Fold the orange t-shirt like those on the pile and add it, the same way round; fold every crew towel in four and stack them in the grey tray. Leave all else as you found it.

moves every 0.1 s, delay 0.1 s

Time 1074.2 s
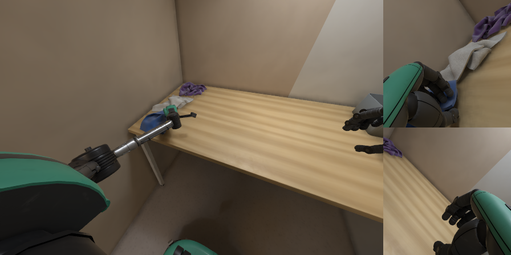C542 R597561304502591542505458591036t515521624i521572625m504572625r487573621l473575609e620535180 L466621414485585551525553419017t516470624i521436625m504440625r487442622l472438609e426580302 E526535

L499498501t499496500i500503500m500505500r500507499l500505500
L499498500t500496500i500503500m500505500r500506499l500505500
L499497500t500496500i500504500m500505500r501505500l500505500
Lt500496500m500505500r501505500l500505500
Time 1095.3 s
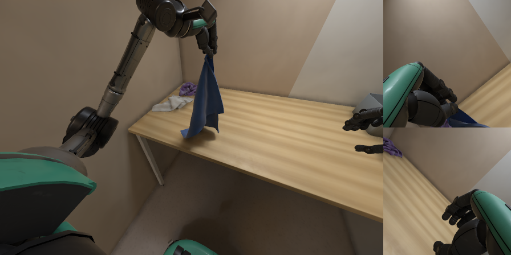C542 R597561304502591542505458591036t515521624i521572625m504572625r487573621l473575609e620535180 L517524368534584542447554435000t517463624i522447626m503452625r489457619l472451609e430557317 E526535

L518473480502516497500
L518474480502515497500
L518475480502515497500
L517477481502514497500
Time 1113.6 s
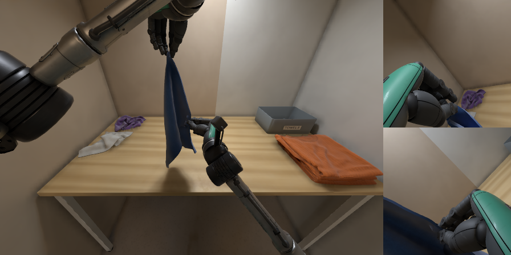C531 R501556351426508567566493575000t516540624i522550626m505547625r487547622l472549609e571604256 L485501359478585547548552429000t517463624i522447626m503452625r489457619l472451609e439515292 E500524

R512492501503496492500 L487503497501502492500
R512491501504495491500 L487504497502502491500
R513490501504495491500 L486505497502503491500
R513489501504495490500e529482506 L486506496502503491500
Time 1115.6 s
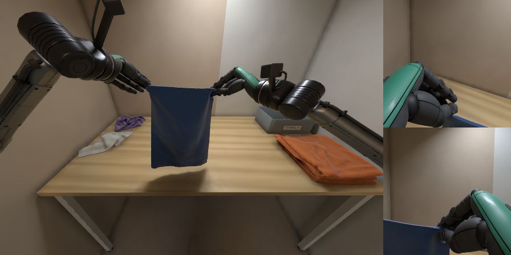C531 R520527354428551547504436577000t516541624i522551626m505547625r487547622l472549609e614558266 L466523351551563559561522424000t517463624i522447626m503452625r489457619l472451609e397553277 E500524

hold
R501500500500500499500e502495499
hold
hold
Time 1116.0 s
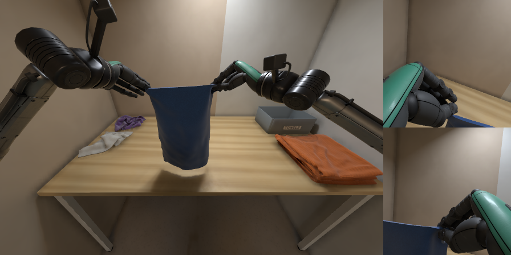C531 R520525354429554546499435576000t516541624i522551626m505547625r487547622l472549609e614554267 L465525351555560559561520423000t517463624i522447626m503452625r489457619l472451609e396557274 E500524

hold
hold
hold
hold
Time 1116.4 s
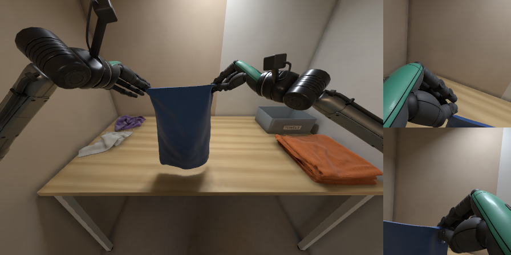C531 R520525354429554546499435576000t516541624i522551626m505547625r487547622l472549609e615554267 L465525351555560559561520423000t517463624i522447626m503452625r489457619l472451609e396557274 E500524

hold
hold
hold
hold
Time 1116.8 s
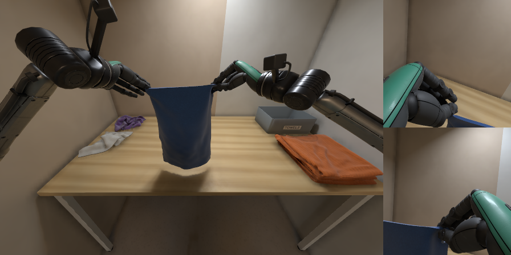C531 R520525354429554546499435576000t516541624i522551626m505547625r487547622l472549609e615554267 L465525351555560559561520423000t517463624i522447626m503452625r489457619l472451609e396557274 E500524

hold
hold
hold
hold
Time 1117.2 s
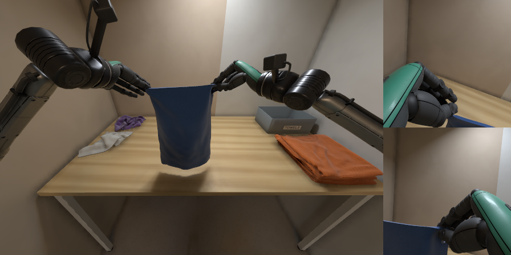C531 R520525354429554546499435576000t516541624i522551626m505547625r487547622l472549609e615554267 L465525351555560559561520423000t517463624i522447626m503452625r489457619l472451609e396557274 E500524

hold
hold
hold
hold
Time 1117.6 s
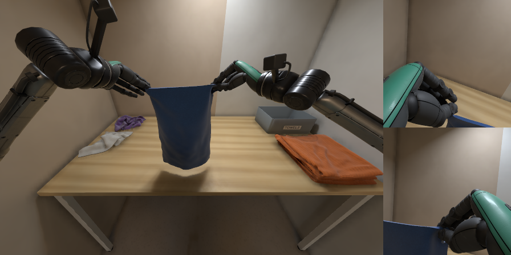C531 R520525354429554546499435576000t516541624i522551626m505547625r487547622l472549609e615554267 L465525351555560559561520423000t517463624i522447626m503452625r489457619l472451609e396557274 E500524

hold
hold
hold
hold
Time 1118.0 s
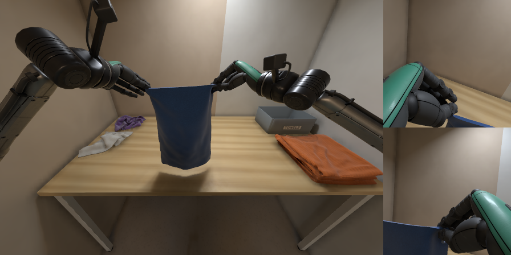C531 R520525354429554546499435576000t516541624i522551626m505547625r487547622l472549609e615554267 L465525351555560559561520423000t517463624i522447626m503452625r489457619l472451609e396557274 E500524

hold
hold
hold
hold
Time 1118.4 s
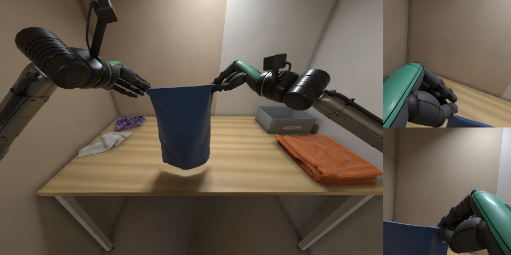C531 R520525354429554546499435576000t516541624i522551626m505547625r487547622l472549609e615554267 L465525351555560559561520423000t517463624i522447626m503452625r489457619l472451609e396557274 E500524

hold
hold
hold
hold
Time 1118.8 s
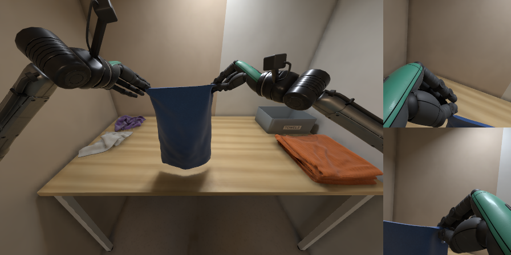C531 R520525354429554546499435576000t516541624i522551626m505547625r487547622l472549609e615554267 L465525351555560559561520423000t517463624i522447626m503452625r489457619l472451609e396557274 E500524

hold
hold
hold
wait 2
R499491500502497495500 L501506498501502495500
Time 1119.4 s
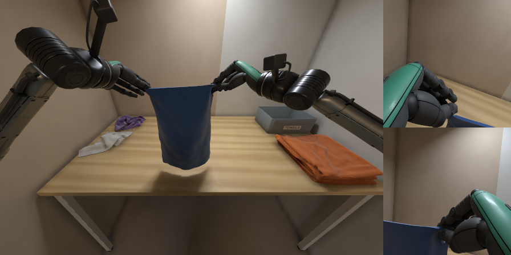C531 R520525354429554546499435576000t516541624i522551626m505547625r487547622l472549609e615554267 L465525351555560559561520423000t517463624i522447626m503452625r489457619l472451609e396557274 E500524

R498483501504495490500 L502513496503503491500
R497478501505494488500 L502517496503503488500
R496480501505494488500 L503516496503503488500
R495480500505494489500 L505516496503503489500
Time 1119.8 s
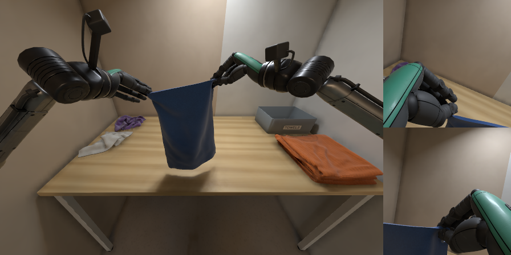C531 R519520355433559544488432573000t516542624i522551626m505547625r487547622l472549609e614549269 L466529350562552558560516422000t517463624i522447626m503452625r489457619l472451609e394562270 E500524

R495481500505494489500 L507516496503504489500
R494482500505495489500 L506515497503503489500
R493483501504495489500 L506514497503503490500e496513484
R493484501504495490500 L506513497503503491500
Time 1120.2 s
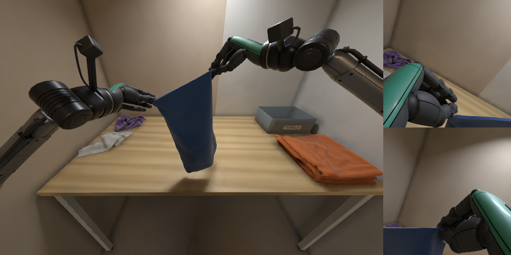C531 R517513355439567544471431566000t516542623i522551626m505547625r487547622l472549609e611543274 L469535348572539557559509419000t517463624i522447626m503452625r489457619l472451609e392570263 E500524

R493485500504495490500 L506512497502503491500
R492487500504496491500 L506511498502503491500
R492487500504496492500 L507510498502502491500
R493488500503496492500t506539476 L507510498502502492500
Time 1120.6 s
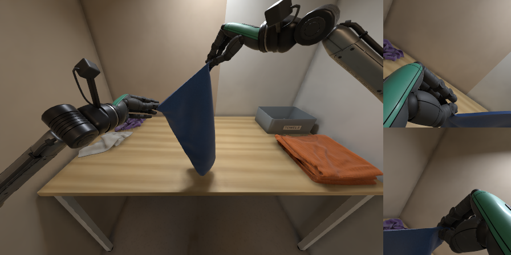C531 R515507355446572543457432560000t516542623i522551626m505547625r487547622l472549609e606538278 L472539347579527555556505417000t517463624i522447626m503452625r489457619l472451609e391575257 E500524

R493489500503497493500 L506509498502502493500
R493491499503497494500 L506508498502502494500
R494492499503497494500 L505507498501502495500
R497494499 L503504499501501497500
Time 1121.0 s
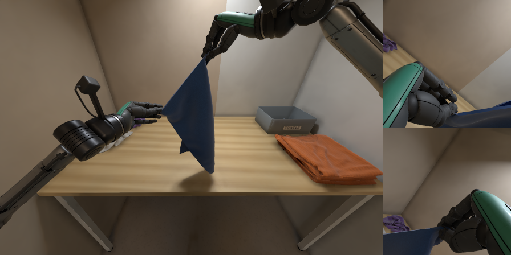C531 R512503355452576544448435555000t516542623i522551626m505547625r487547622l472549609e602534281 L475543347583517554554501416000t517462624i522447626m503452625r489457619l472451609e393580254 E500524

L501501500
hold
hold
hold
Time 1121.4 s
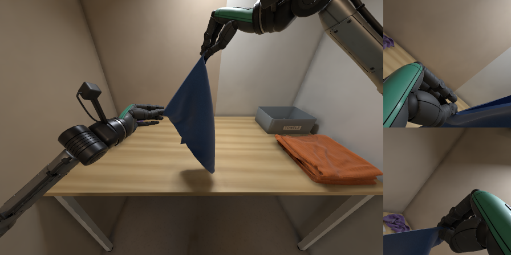C531 R511502355453577544445436553000t516542623i522551626m505547625r487547622l472549609e601533282 L476544346584514553554500416000t517462624i522447626m503452625r489457619l472451609e394582253 E500524

R500499500 L499501499
L499502499t504464481i496523489m501506495r499496501l499497501
L498505498t501486494i498505497m501493499r499488502l498488502
L497507496500500499500t499509499i499486499m500481501r499477503l500478501
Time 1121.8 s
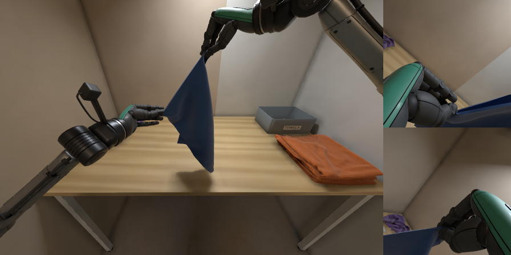C531 R511502355453576544445436553000t516542623i522551626m505547625r487547622l472549609e601533282 L476544346584514553554500416000t517462624i522447626m503451625r489456619l472450609e394582253 E500524

L495510494t498517501i499483500m501479501r499476501e492499487
L493511492t497519500i499481498l501490499
L492511491501500499500t498511500i499491499l501495499
L492510490t500503500i500498499
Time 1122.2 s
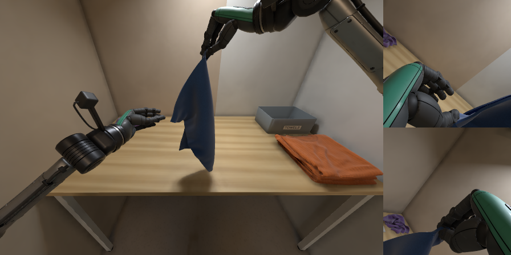C531 R511502355453576544445435553000t516542623i522551626m505547625r487547622l472549609e601533282 L474548344584513553554500416030t515476624i521430626m504430626r487431621l472429610e391582248 E500524

L493511490t500499500
L494510491501500499500l500499500
L495510492t500499500
L497511493
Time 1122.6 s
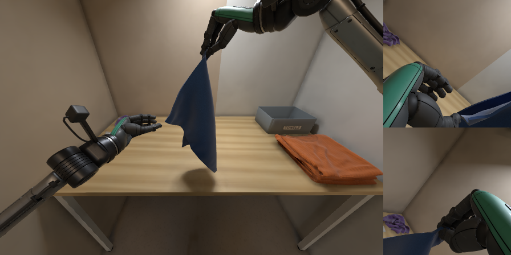C531 R511502355453576544445435553000t516542623i522551626m505547625r487547622l472549609e601533282 L471552340584511553554500416035t515478624i521428625m504428626r487428621l472427609e389583240 E500524

L500512494
L503512495
L505511497
L506509498
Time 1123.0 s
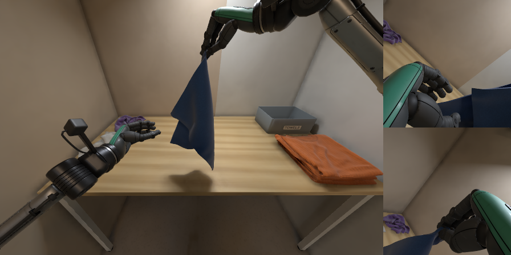C531 R511502355453576544445436553000t516542623i522551626m505547625r487547622l472549609e601533282 L470557338584511554554500416034t515478624i521428625m504428626r487428621l472426609e389585235 E500524

L505506499
L503504500
L501502500
hold
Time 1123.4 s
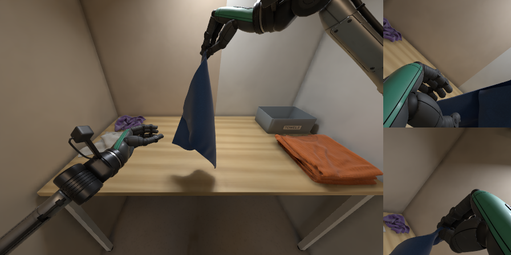C531 R511502355453576544445436553000t516542623i522551626m505547625r487547622l472549609e601533282 L472560337584511554554500416034t515478624i521428625m504428626r487428621l472426609e391587235 E500524

hold
hold
hold
hold
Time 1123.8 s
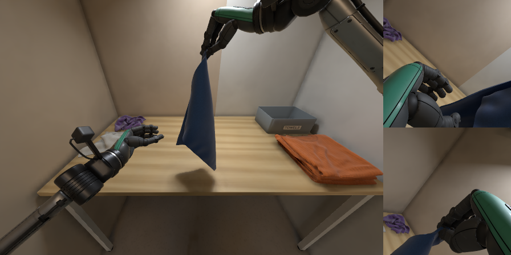C531 R511502355453576544445436553000t516542623i522551626m505547625r487547622l472549609e601533282 L472560337584511554554500416034t515478624i521428625m504428626r487428621l472426609e391588234 E500524

hold
hold
hold
hold
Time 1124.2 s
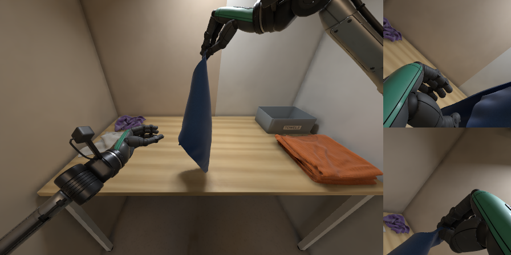C531 R511502355453576544445436553000t516542623i522551626m505547625r487547622l472549609e601533282 L472560337584511554554500416034t515478624i521428625m504428626r487428621l472426609e391588234 E500524

hold
hold
hold
hold
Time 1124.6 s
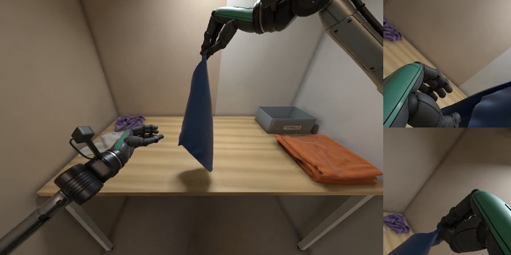C531 R511502355453576544445436553000t516542623i522551626m505547625r487547622l472549609e601533282 L472560337584511554554500416034t515478624i521428625m504428626r487428621l472426609e391588234 E500524

hold
hold
hold
hold
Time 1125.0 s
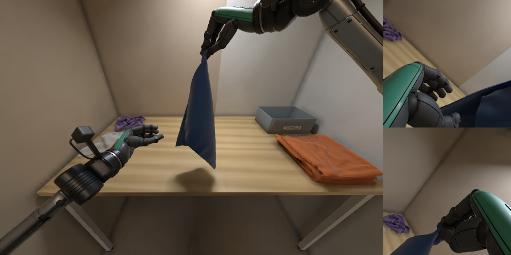C531 R511502355453576544445436553000t516542623i522551626m505547625r487547622l472549609e601533282 L472560337584511554554500416034t515478624i521428625m504428626r487428621l472426609e391588234 E500524

hold
hold
hold
hold
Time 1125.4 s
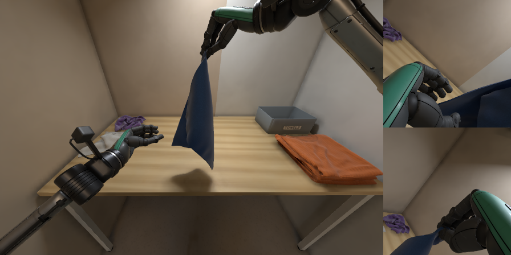C531 R511502355453576544445436553000t516542623i522551626m505547625r487547622l472549609e601533282 L472560337584511554554500416034t515478624i521428625m504428626r487428621l472426609e391588234 E500524

hold
hold
hold
hold
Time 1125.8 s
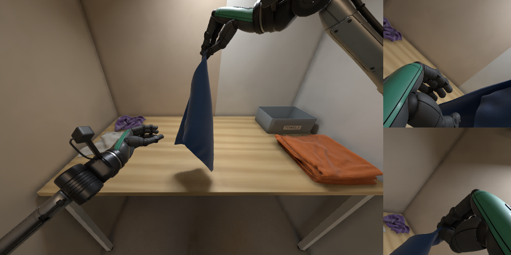C531 R511502355453576544445436553000t516542623i522551626m505547625r487547622l472549609e601533282 L472560337584511554554500416034t515478624i521428625m504428626r487428621l472426609e391588234 E500524

hold
hold
hold
hold
